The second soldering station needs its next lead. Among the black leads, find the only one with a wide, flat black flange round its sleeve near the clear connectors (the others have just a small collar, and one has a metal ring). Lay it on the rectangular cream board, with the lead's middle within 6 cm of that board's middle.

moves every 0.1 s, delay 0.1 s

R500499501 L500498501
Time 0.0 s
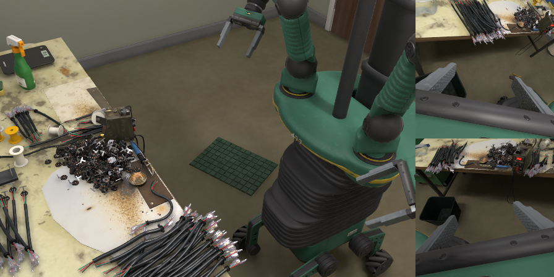C541 R527701607457565438418500557110e567641575 L597704434427566515503481598110e637635497

B504498505
L501499501 B514492519
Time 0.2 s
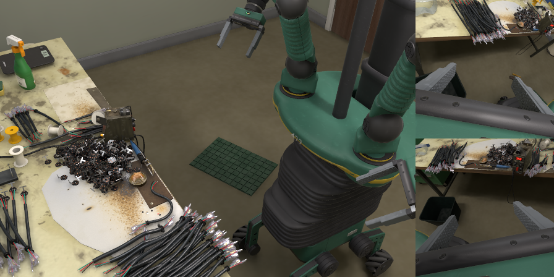C541 R526701607457565438418500557110e566641574 L598704434426566515502480598110e637635497

B526485535
B536479549
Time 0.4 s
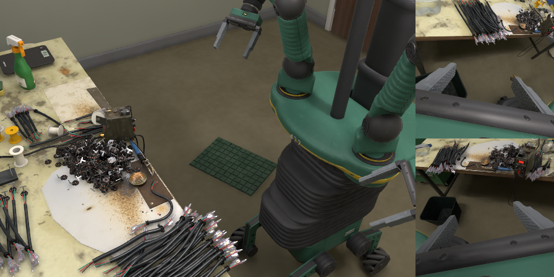C541 R519701601460565435415500553110e559641571 L600705432426566511497480598110e634635498

B543475558
B546474561
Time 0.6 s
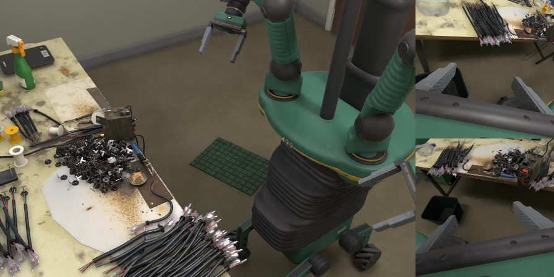C541 R504701592466565432411500545110e548640566 L599704431425566504488480597110e629635500

B544476559
B538480551
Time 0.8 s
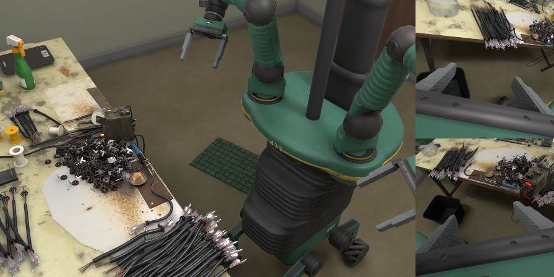C541 R489702581473565429407501536110e537641559 L600704430425566497479481596110e624635500

B528485538
R505497500 B516491521
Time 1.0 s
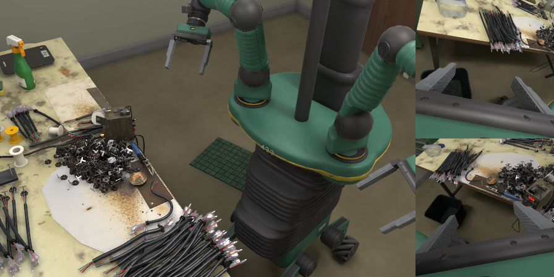C541 R481702572478565428405501530110e530641553 L600704428426567493473481594110e621635500

hold
hold
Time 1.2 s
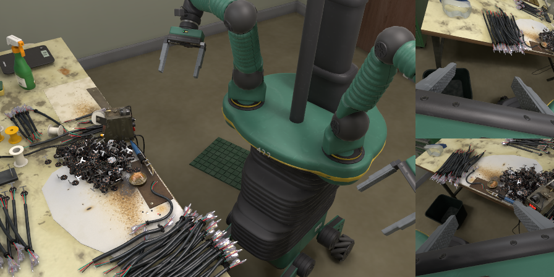C541 R480702571478565427404501529110e528641552 L601704428426567492472481594110e620635500

hold
hold
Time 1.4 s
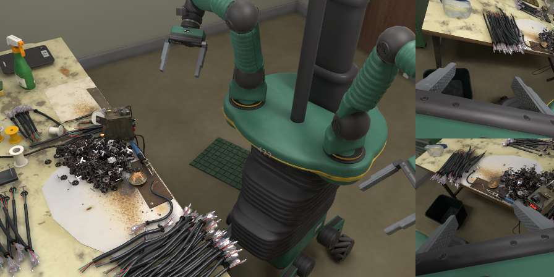C541 R481701571478565427404500529110e529641552 L602704428426566492472480594110e620635500

hold
hold
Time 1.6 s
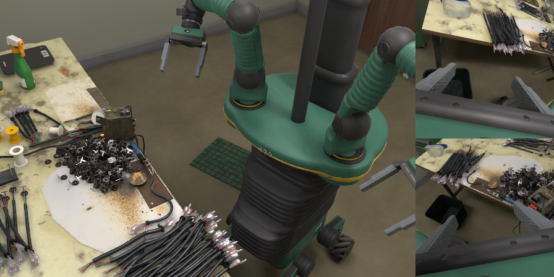C541 R480702571478565427404500529110e529641552 L602705428426566492472480594110e620635500

hold
hold
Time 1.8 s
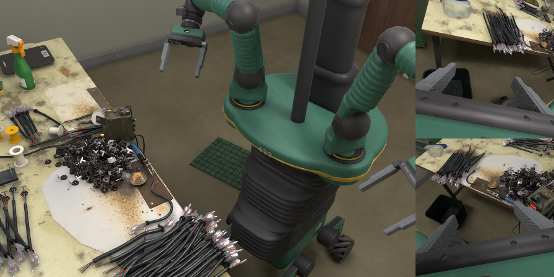C541 R480701571478565427404500529110e529641552 L602704428426566492472480594110e620635500

hold
R493502494499500500500
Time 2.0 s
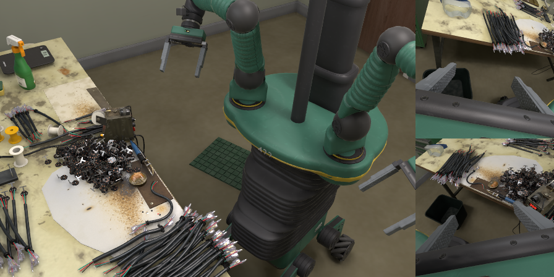C541 R480701571478565427404500529110e529641552 L602705428426566492472480594110e620635500

R485504487499500499496
R476508479498500498500
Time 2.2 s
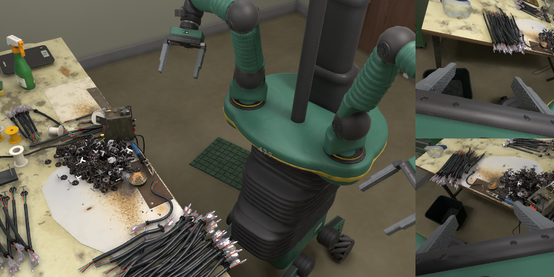C541 R477703568479565427404501529106e528641551 L602704428426566492472480594110e620635500

R468510471497500498500e502498504
R465511466497501499497e503498504
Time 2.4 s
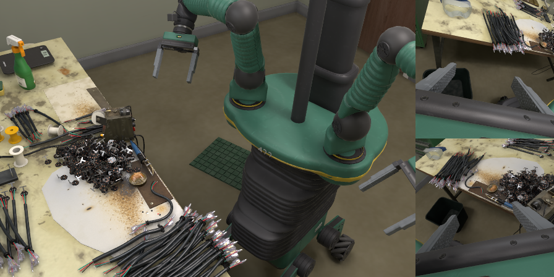C541 R473704564480564426404503529106e528641551 L602705428426566492472480594110e620635500

R465511464497502500495
R466511461497503500500
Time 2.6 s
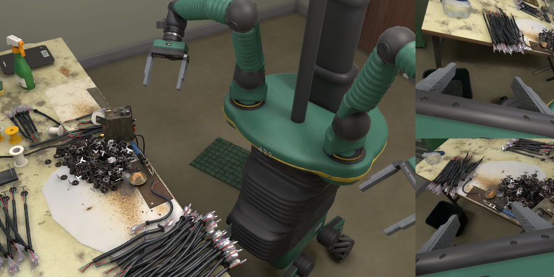C541 R463708554480562424404505529101e528641553 L602704428426566492472480594110e620635500

R467511459497504500496
R470510458497505500500
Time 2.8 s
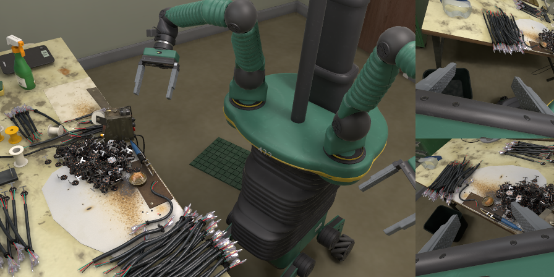C541 R456710545480561423405507531097e527641552 L602705428426566492472480594110e620635500

R473509460497505501500
R484505474498504501500e503500499
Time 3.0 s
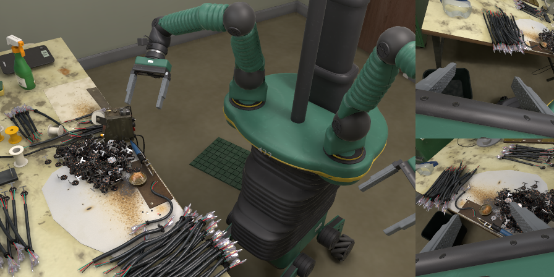C541 R450713536477560423406507533097e526643549 L602705428426566492472480594110e620635500

Re508490516
R500498501e509485527
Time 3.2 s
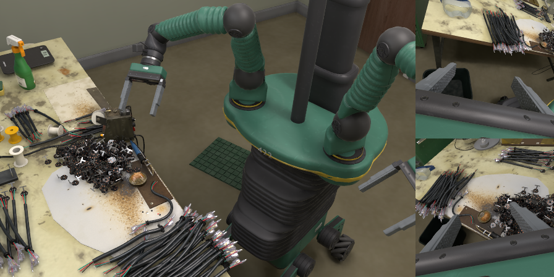C541 R448713533476559423407507535097e527641552 L601705427426566492472480594110e620635500

Re508486530
R497500494500501500497e507489527
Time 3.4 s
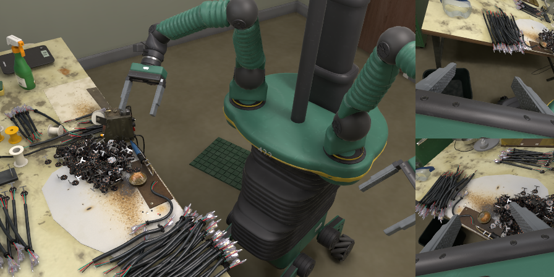C541 R449713534475559423407507535097e529638559 L602704428426566492472480594110e620635500

R489504474500504501500e504497509
R484506458499506501496
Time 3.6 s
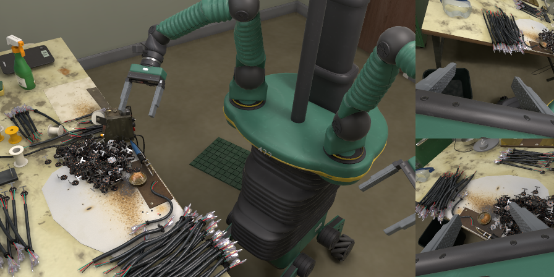C541 R446714529474558423407507537094e530637562 L602704428426566492472480594110e620635500

R485507450500508501500e505506482
R489506457500507501500e506501495
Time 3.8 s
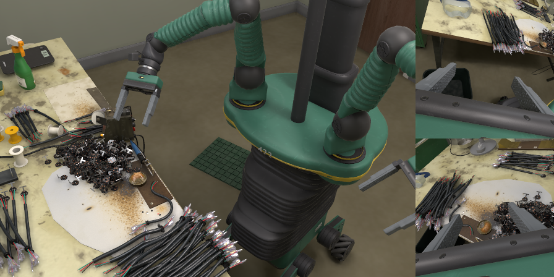C541 R444716521471558424409507540091e530637559 L602704428426566492472480594110e620635500

R495502477e502495514
R498499495499502501500e498492525
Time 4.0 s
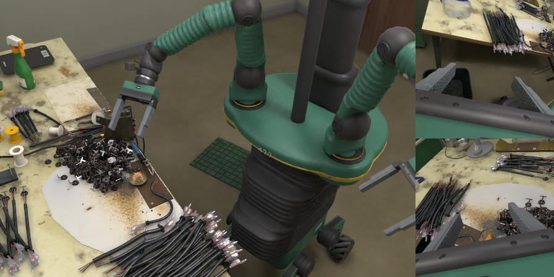C541 R442717512468558425410507544091e531638558 L602705427426566492472480594110e620635500

Re497492526
R499499499500501500497e497494521
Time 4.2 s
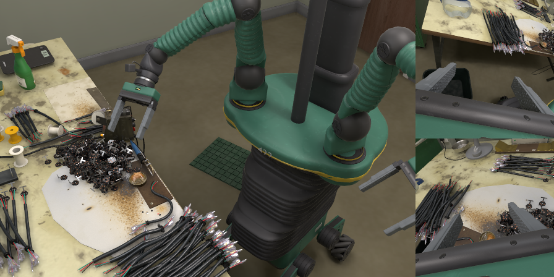C541 R441717512466557425411506545091e530636565 L602704428426566492472480594110e620635500

R498501479501504501500e501498507
R498504463501507501500e503501494
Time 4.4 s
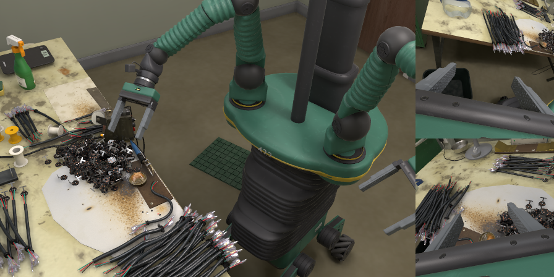C541 R441717508465558426412506547088e530635567 L602704428426566492472481594110e620635500

R499503471501506501500e501501496
R500500490e499499504
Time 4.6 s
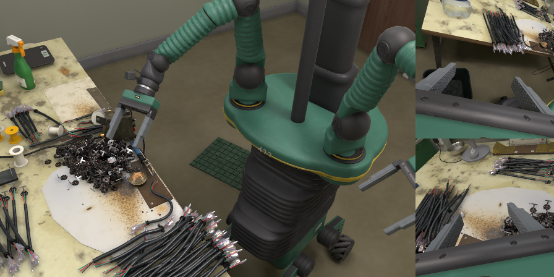C541 R440719501461558429414505551088e530635566 L602705427426566492472480594110e620635500

R500498499500501500496e498498507
R501502485500504500500e500501497
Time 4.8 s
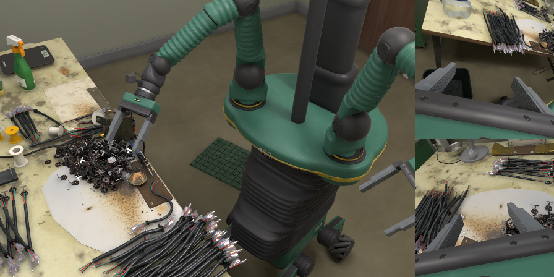C541 R441719500460558429415505552084e530635568 L602705428426566492472480594110e620635500

R503507465502508500500e502504484
R504508469502506500500e500503487
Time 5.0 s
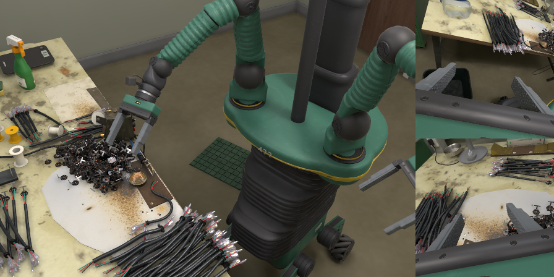C541 R441720493457559432418504556084e530636565 L602704428426566492472481594110e620635500

R502502486e496501500
R500499500500501500500e495499508
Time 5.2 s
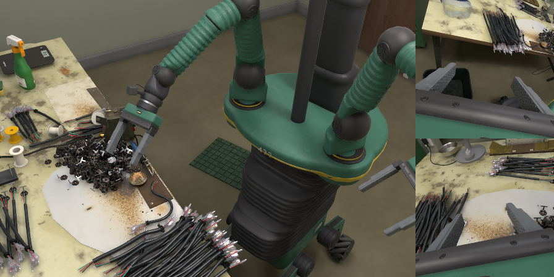C541 R441721489455560434419504558084e529636564 L602705427426566492472480594110e620635500

R500498503e495499508
R501501494500502500497e496500501
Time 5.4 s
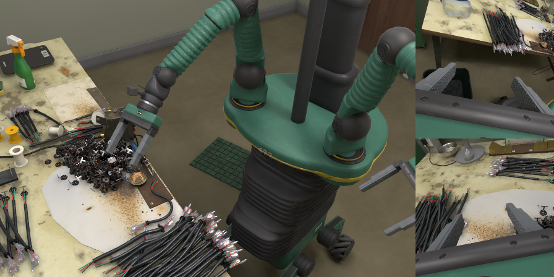C541 R441721490455560434419504559084e528636566 L602704428426566492472480594110e620635500

R505508475502506500500e500505483
R509515459504510499496e503509469
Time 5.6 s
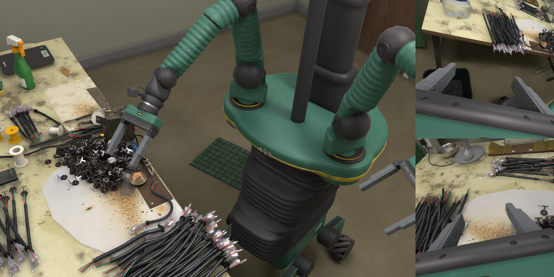C541 R442723485453561436421503562081e528636563 L602704428426566492472481594110e620635500

R512518453504512498500e500512466
R514519454505512497496e492514470
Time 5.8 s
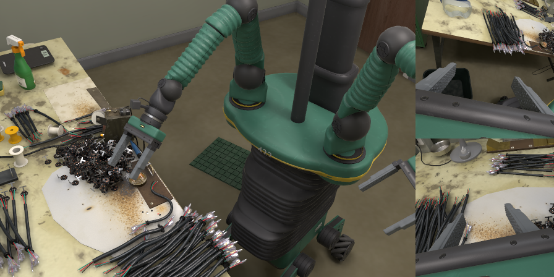C541 R444727475448563443427502568078e528639556 L602705428426566492472480594110e620635500

R514519456505512496500e484516472
R514518457505511496500e483520470
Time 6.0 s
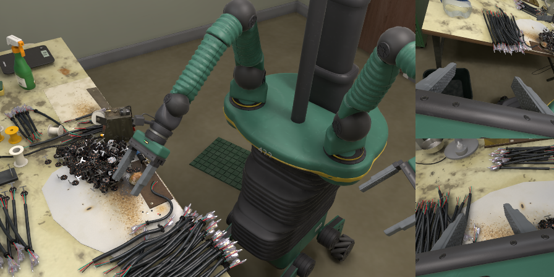C541 R447732465446568450433501575074e524642550 L602705428426566492472480594110e620635500

R514518459505510495500e485524468
R515517465505509494496
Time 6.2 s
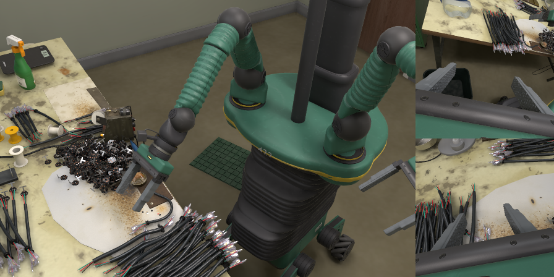C541 R450736456445571457439500580074e521647544 L602705428426566492472480594110e620635500

R512512475504507495500
R507506485502504497500
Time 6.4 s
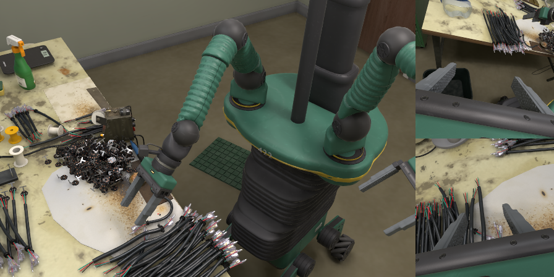C541 R453739450445575463444500583070e519652538 L602705427426566492472480594110e620635500

R503501494
R501499500
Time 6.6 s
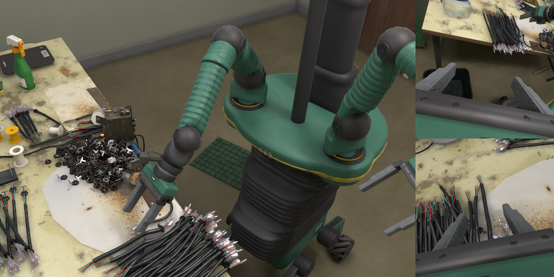C541 R453740448446576465445500584070e519653537 L602705427426566492472480594110e620635500

hold
hold
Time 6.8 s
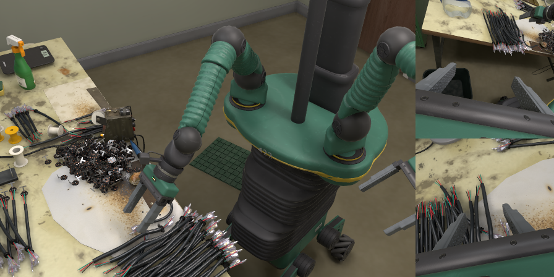C541 R453740448446576464445500584070e519653537 L602705428426566492472480594110e620635500

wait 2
R499497501
R499496502
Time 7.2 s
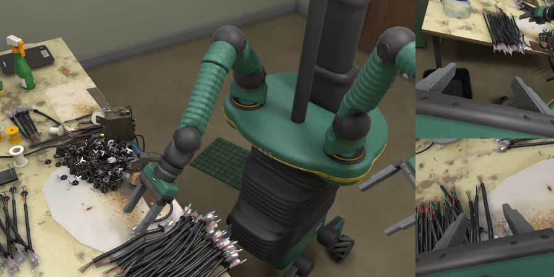C541 R453740448446576464445500584070e519653537 L602705428426566492472480594110e620635500

hold
hold
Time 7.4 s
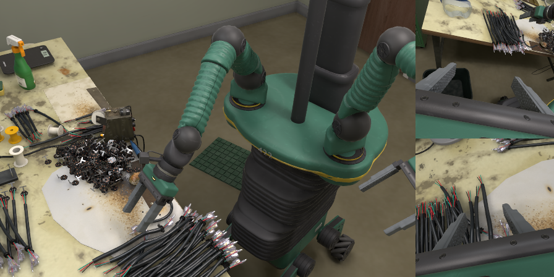C541 R453740448446576464445500584070e519653537 L602705428426566492472480594110e620635500

R500499501
R500499501500500500460
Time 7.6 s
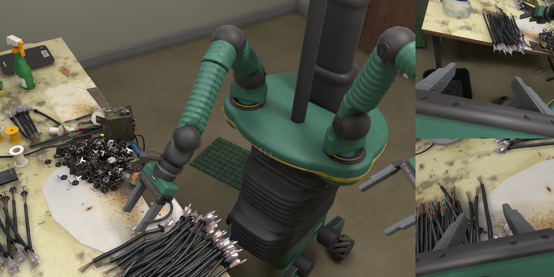C541 R453740448446576464445500584070e519653537 L602705428426566492472480594110e620635500

R497504499500500500460
R494511497500500500461
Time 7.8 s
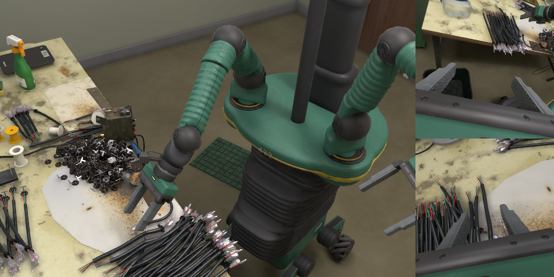C541 R453740448446576464445500584046e518654537 L602705428426566492472480594110e620635500

R490519494
R487524492
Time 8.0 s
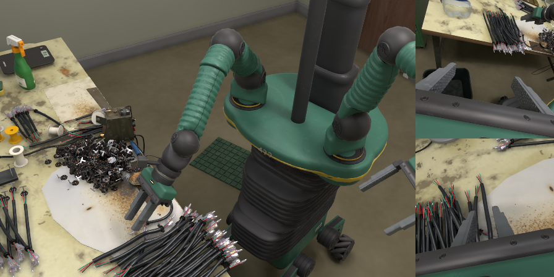C541 R451743447446576464445500584030e517655536 L602705428426566492472480594110e620635500

R488524494
R491520495
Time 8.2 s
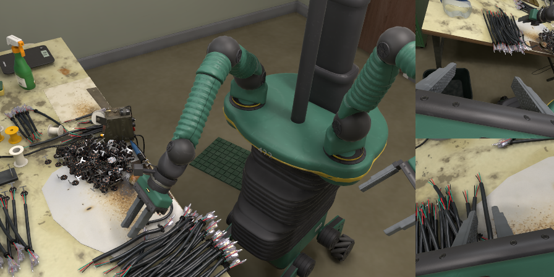C541 R448751445446576465445500584028e515660531 L602705428426566492472480594110e620635500

R494516497499499501500
R495514498
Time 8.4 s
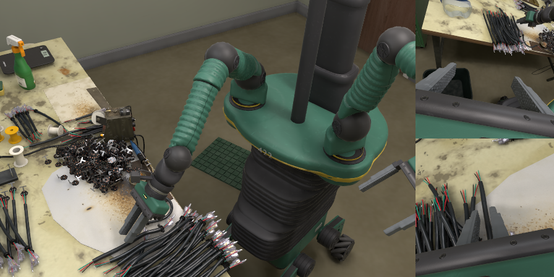C541 R446754444446576464445500583021e514663529 L602705428426566492472480594110e620635500

R497513499
R497511499
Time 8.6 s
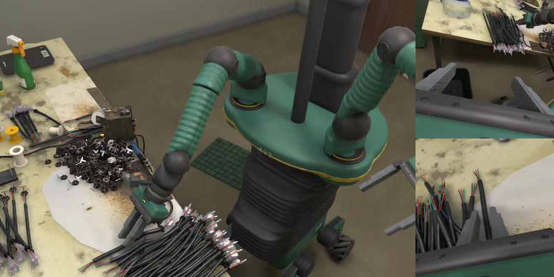C541 R446758443445576464444500583021e513665528 L602705428426566492472480594110e620635500

R498507500
hold
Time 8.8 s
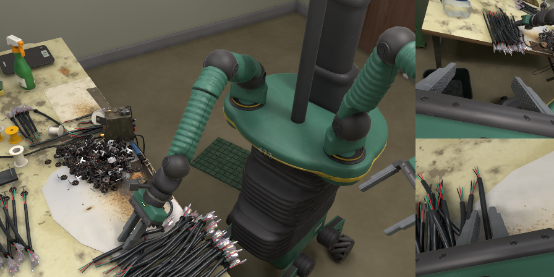C541 R445760443445576464444500583021e513666527 L602705428426566492472480594110e620635500

hold
hold
R500498501500500500479
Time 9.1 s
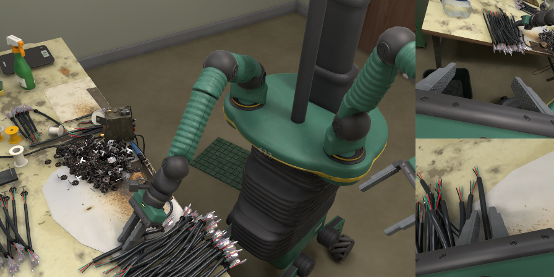C541 R445760443445575464444500583021e513666527 L602705428426566492472480594110e620635500

hold
hold
